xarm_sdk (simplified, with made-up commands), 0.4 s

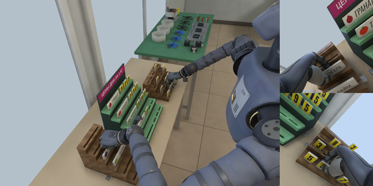R 405 -507 867, 15 -5 -99, 98 -13 15, 4, tips 15 36 125, 24 54 126, 6 54 126, -10 40 66, -21 39 60. L 630 101 953, 24 -4 -97, -96 13 -24, 19, tips 15 -30 125, 23 -63 126, 7 -63 125, -10 -40 66, -22 -39 59. Base. Camera 333 587 1729, 20 -74 -64, -97 -23 -4
right.set_servo_cartesian([405.3, -507.4, 866.8, 171.1, 1.9, 82.3])
right.set_gripper_position(31)
right.move_thumb(15.3, 35.6, 124.8)
right.move_index(24.2, 54.2, 126.4)
right.move_middle(6.3, 54.1, 126.1)
right.move_ring(-9.6, 40.1, 65.9)
right.move_little(-20.9, 39.5, 59.8)
left.set_servo_cartesian([629.5, 101.4, 952.9, -166.2, -0.2, -97.7])
left.set_gripper_position(166)
left.move_thumb(15.0, -29.6, 124.6)
left.move_index(23.4, -63.4, 125.6)
left.move_middle(6.7, -63.3, 125.0)
left.move_ring(-10.2, -40.2, 66.3)
left.move_little(-21.7, -38.8, 59.5)
base.move(0.0, 0.0, 0.0)

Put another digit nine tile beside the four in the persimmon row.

right.set_servo_cartesian([420.3, -493.2, 926.0, 171.9, 1.9, 82.2])
right.set_gripper_position(2)
right.move_thumb(17.0, 55.5, 116.3)
right.move_index(22.1, 45.1, 121.3)
right.move_middle(5.4, 45.5, 120.1)
right.move_ring(-9.6, 40.1, 61.9)
right.move_little(-20.9, 39.5, 56.8)
left.set_servo_cartesian([629.4, 101.6, 953.0, -166.2, -0.2, -97.7])
left.set_gripper_position(169)
left.move_thumb(15.0, -29.8, 123.7)
left.move_index(23.4, -63.3, 125.6)
left.move_middle(6.6, -63.4, 125.0)
left.move_ring(-10.3, -40.1, 66.2)
left.move_little(-21.4, -38.8, 59.5)
base.move(-0.1, 0.0, 0.0)
